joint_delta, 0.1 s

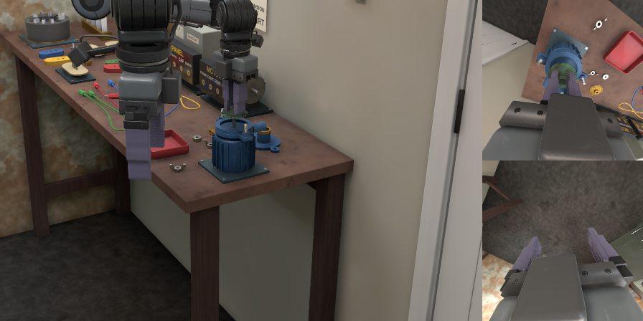R joints -34 98 14 101 -69 3 105, 363 -552 1175, 0 0 -100, 0 -100 0, 94. L joints 6 -4 1 86 -67 -94 -64, 423 154 975, 0 0 -100, -77 64 0, 19. Torso joints 769. Base. Camera 557 -1520 1622, -6 90 -42, 100 8 1

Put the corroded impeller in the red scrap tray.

L479506480526613504641481 B500500500
